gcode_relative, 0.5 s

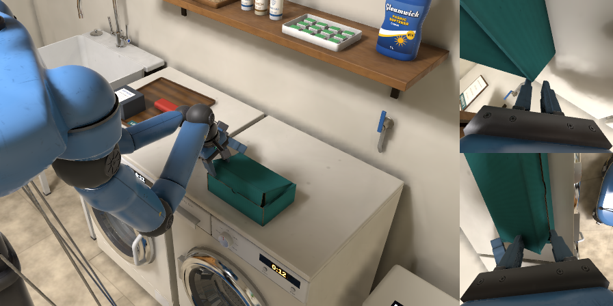R 570 22 967, 31 3 -95, -95 -9 -31, 54. L 717 76 929, 57 -65 -50, 43 76 -49, 22. Base. Camera -145 -848 1887, 52 59 -61, 76 -66 1

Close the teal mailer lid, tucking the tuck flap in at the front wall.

T1 G91 G1 X-19.5 Y-1.1 Z-31.2
T2 G91 G1 X0.0 Y0.0 Z0.0 A0.0 B0.0 C0.0 S21.3
